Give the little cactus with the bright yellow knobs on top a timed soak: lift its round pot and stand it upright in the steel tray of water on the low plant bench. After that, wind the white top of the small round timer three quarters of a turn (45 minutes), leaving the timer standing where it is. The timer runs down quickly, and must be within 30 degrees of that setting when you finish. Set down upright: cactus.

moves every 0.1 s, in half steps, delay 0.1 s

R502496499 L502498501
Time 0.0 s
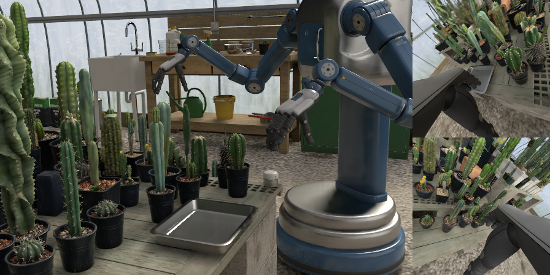C513 R450574860501600500407501464136t521485675i530648677m506649678r482650673l460647646e567569897 L571598646500600501593500536136t521515675i530352677m506351678r482350673l460353646e701581644

L493494508
L478488525
R502498501 L459480546
L443470564498500499500
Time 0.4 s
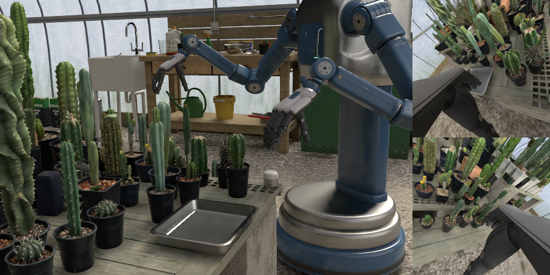C513 R450574860501600500407501464136t521485675i530648677m506649678r482650673l460647646e567569897 L567596651500600501593499536136t521515675i530352677m506351678r482350673l460353646e693584644

L433464576
L430462579498500499500
L430464579
L431464577
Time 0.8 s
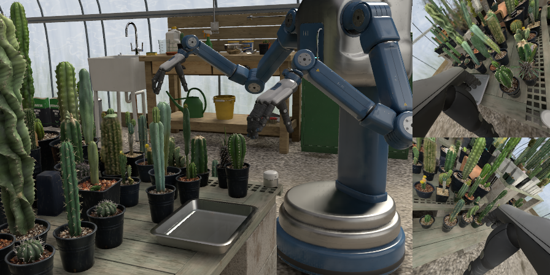C513 R450574861501600500407501464136t521485675i530648677m506649678r482650673l460647646e567569897 L552589667501600499593499537136t521515675i530352677m506351678r482350673l460353646e666591646

R502496499 L429466577499500502500
L427468576
L426470574498500499500
L422472571
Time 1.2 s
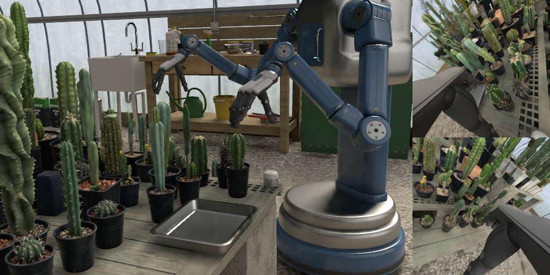C513 R450574860501600500407501464136t521485675i530648677m506649678r482650673l460647646e567569897 L537583683501600497593500537136t521515675i530352677m506351678r482350673l460353646e639593654

L419474568
L415478567499502502500
L414480564
L411482561e405468526
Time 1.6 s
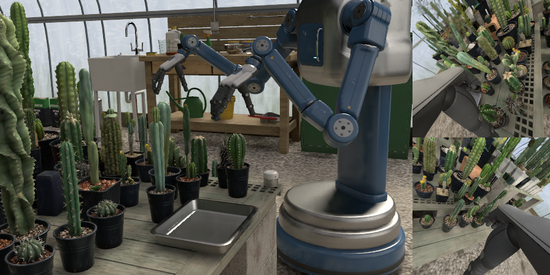C513 R450574860501600500407501464136t521485675i530648677m506649678r482650673l460647646e567569897 L519579697502600496593499537136t521515675i530352677m506351678r482350673l460353646e616590664

L408484558499500502500e405446488
L405488553e405428463
L404492549e412428472
L405494547e416426479
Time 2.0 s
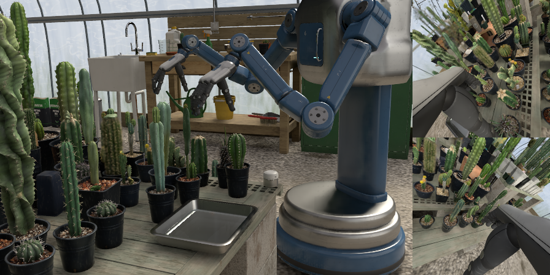C513 R450574860501600500407501464136t521485675i530648677m506649678r482650673l460647646e567569897 L499577708503600494593499537136t521515675i530352677m506351678r482350673l460353646e595577661

L402494548e416418479
L401496544501500504500e416408479
L401498544e419402486
L401496544e422404502
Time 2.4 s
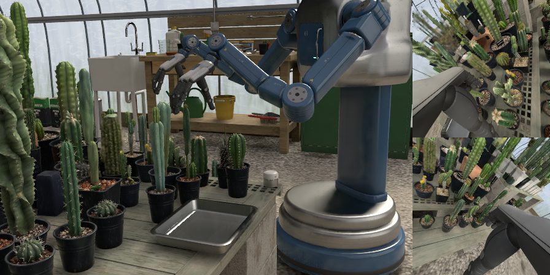C513 R450574860501600500407501464136t521485675i530648677m506649678r482650673l460647646e567569897 L478577718504600493593499537136t521515675i530352677m506351678r482350673l460353646e577558658

L401496544e433428530
L403496544503500503500e442454556
L402498548e447464574
L402498548
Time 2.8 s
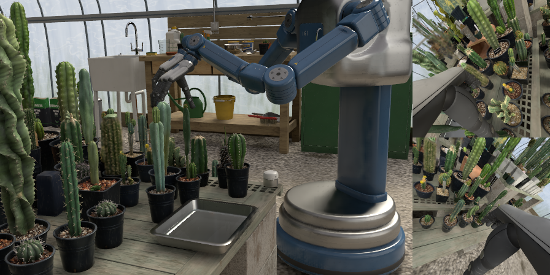C513 R450574860501600500407501464136t521485675i530648677m506649678r482650673l460647646e567569897 L457577727505600494593498537136t521515675i530351677m506351678r482350673l460353646e563545669

L403502546501502504500e449446572
L405510547e446422561
L415534539500500506500e453420551
L435562529e468440545
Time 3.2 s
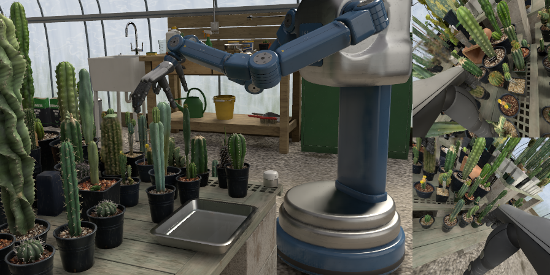C513 R450574861501600500407501464136t521485675i530648677m506649678r482650673l460647646e568569897 L438580737505600493593498536136t521515675i530351677m506351678r482350673l460353646e552529683

L460590515e483466530
R502496499 L484604506e490484518
L499598498e499502510
L503576497e505518510
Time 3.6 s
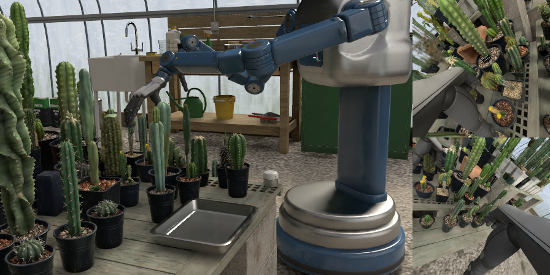C513 R450574860501600500407501464136t521485675i530648677m506649678r482650673l460647646e568569897 L432599739504600492593499537136t521516675i530351677m506351678r482350673l460353646e549524688

L505546497
L504520499
L502502499
hold
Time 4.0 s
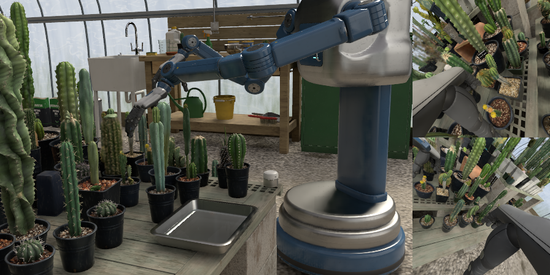C513 R450574861501600500407501464136t521485675i530648677m506649678r482650673l460647646e568569897 L432605739503600493593500537136t521516675i530351677m506351678r482350673l460353646e550526688

hold
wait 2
L504494499
hold
hold
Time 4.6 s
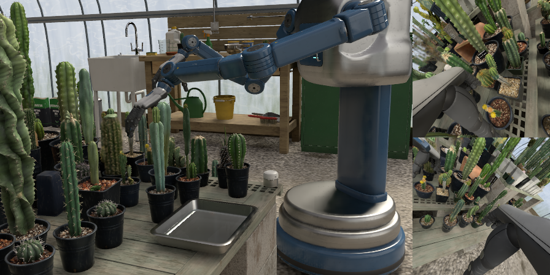C513 R450574861501600500407501464136t521485675i530648677m506649678r482650673l460647646e568569897 L432605739503600494593500537136t521516675i530351677m506351678r482350673l460353646e550527687

hold
L503518497
L502540494
L500568492
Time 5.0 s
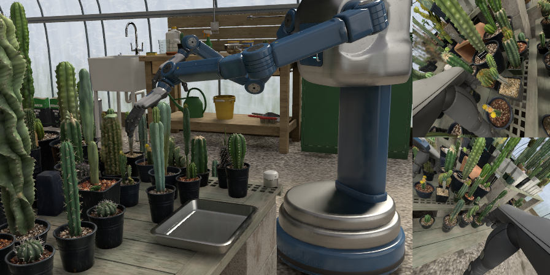C513 R450574861501600500407501464136t521485675i530648677m506649678r482650673l460647646e568569897 L432608738503600494593500537136t521516675i530351677m506351678r482350673l460353646e551529688

L497584489
L499594489
L503594490e510536551
L504582495e508530550
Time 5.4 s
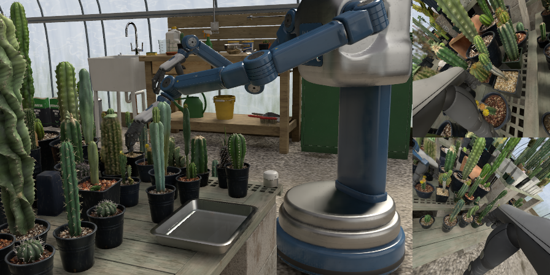C513 R450574861501600500407501464136t521485675i530648677m506649678r482650673l460647646e568569897 L432625737504600494593499537136t521515675i530351677m506351678r482350673l460353646e553536696

L502566492e508526548
L506546495
L504528495
L502512499
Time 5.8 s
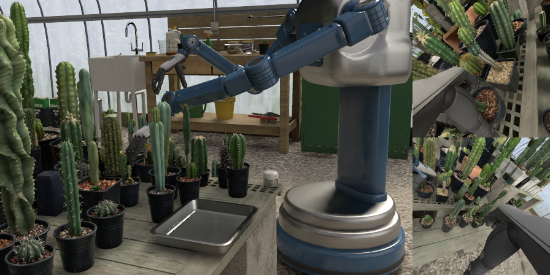C513 R450574861501600500407501464136t521485675i530648677m506649678r482650673l460647646e568569897 L432639736503600494593499537136t521516675i530351677m506351678r482350673l460353646e554540702

hold
hold
hold
hold
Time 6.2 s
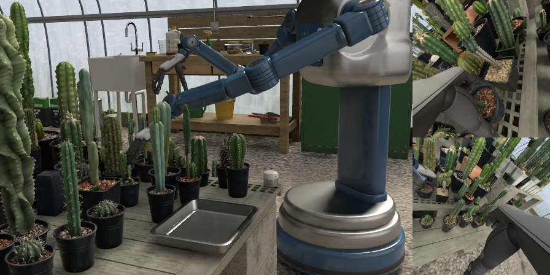C513 R450574861501600500407501464136t521485675i530648677m506649678r482650673l460647646e568569897 L432640736503600494593500537136t521516675i530351677m506351678r482350673l460353646e554541702

hold
L503494497
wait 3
Lt500499500i500501500m500502500r500502500l500501501
Lt500496501i500505501m500505500r500505500l500503502
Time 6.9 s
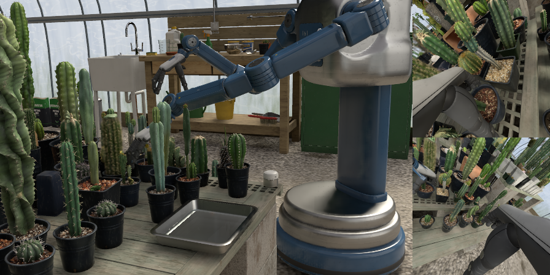C513 R450574861501600500407501464136t521485675i530648677m506649678r482650673l460647646e568569897 L432640735503600494593500537136t521515675i530352677m506351678r482350673l460353646e554541702

Lt500496501i500505501m500505500r500505500
Lt500493501i500507501m500505500r500505500
Lt500493501i500506500m500505500r500505500l500503502
Lt500494500m500505500r500505500l500504502
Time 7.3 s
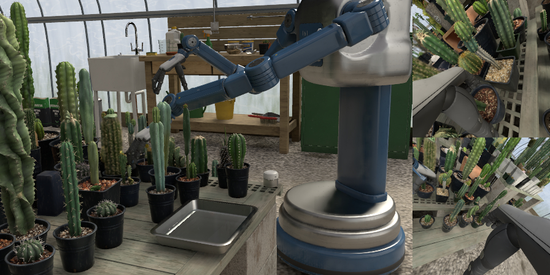C513 R450574861501600500407501464136t521485675i530648677m506649678r482650673l460647646e568569897 L432640735503600494593500537127t522507677i530361678m506358678r482357673l460357648e554541702

Lt500496500i500504500m500505500r500505500
Lt500496500i500505500m500505500r500505500
Lt500495500i500505500m500505500r500505500l500501501
L504496499t499500500i500504500m500505500r500505500l500501501
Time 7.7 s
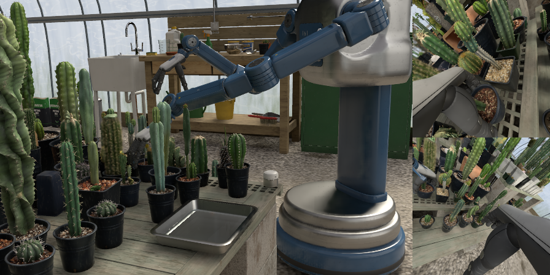C513 R450574861501600500407501464136t521485675i530648677m506649678r482650673l460647646e568569897 L432640735503600494593500537117t522503677i530366678m506364678r482364673l460361650e554541702

Li500499500m500505500r500505500l500503501
Lm500505500r500505500l500504502
Lm500505500r500505500l501500500
Lt500496500i500502500m500501500l500501501
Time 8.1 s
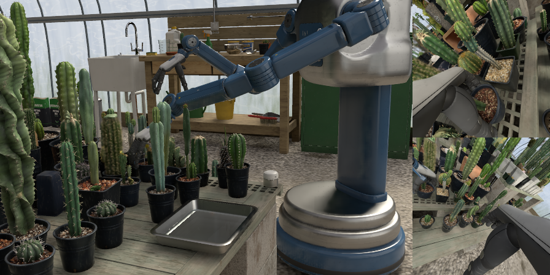C513 R450574861501600500407501464136t521485675i530648677m506649678r482650673l460647646e568569897 L432640735503600494593500537116t521505677i530365678m506369678r482370672l460364652e554541702

Lt500489502i500506501m500502500l500503501
Lt500481502i500510501m500504500l500506503
L502494499t500480502i500510501m500505500
L502484499m500506500r500501500
